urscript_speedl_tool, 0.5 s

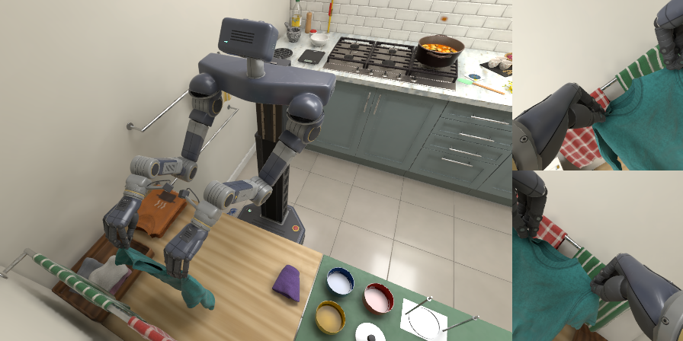R -427 696 344, -15 84 -51, -23 -54 -81, 0, tips 14 43 124, 21 49 125, 2 51 127, -13 47 121, -28 49 109. L -266 695 265, -31 84 -44, 45 54 71, 0, tips 16 -41 126, 21 -54 127, 2 -48 126, -13 -47 122, -28 -49 109. Base. Camera 1899, -4 75 66, 100 6 0

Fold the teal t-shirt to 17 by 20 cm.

speedl(in_tool([-0.019, 0.004, 0.045, -0.02, 0.00, 0.00]), a=5) # right
rq_move(255) # right
set_thumb([0.000, 0.000, 0.000]) # right
set_index([0.000, 0.000, 0.000]) # right
set_middle([0.000, 0.000, 0.000]) # right
set_ring([0.000, 0.000, 0.000]) # right
set_little([0.000, 0.000, 0.000]) # right
speedl(in_tool([0.009, -0.007, 0.047, 0.02, -0.01, 0.01]), a=5) # left
rq_move(255) # left
set_thumb([0.000, 0.000, 0.000]) # left
set_index([0.000, 0.000, 0.000]) # left
set_middle([0.000, 0.000, 0.000]) # left
set_ring([0.000, 0.000, 0.000]) # left
set_little([0.000, 0.000, 0.000]) # left
set_base([0.000, 0.000, 0.000])
